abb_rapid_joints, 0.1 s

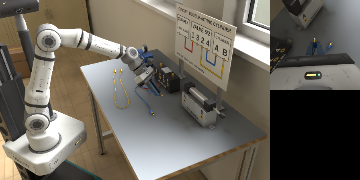R joints -51 15 104 -47 42 80, 507 383 80, 65 2 -76, 5 -100 1, 11. Torso joints 256. Base. Camera 1007 -526 765, -48 69 -54, 84 54 -6
MoveAbsJ [-51.3,15.5,104.3,-47.3,41.7,79.7], vmax, fine, tool0;
g_MoveTo 11.5;
Set_torso [255.5];
Set_base [0.0,0.0,0.0];

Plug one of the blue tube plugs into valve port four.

MoveAbsJ [-51.3,13.5,106.8,-45.4,35.4,71.3], vmax, fine, tool0;
g_MoveTo 0.5;
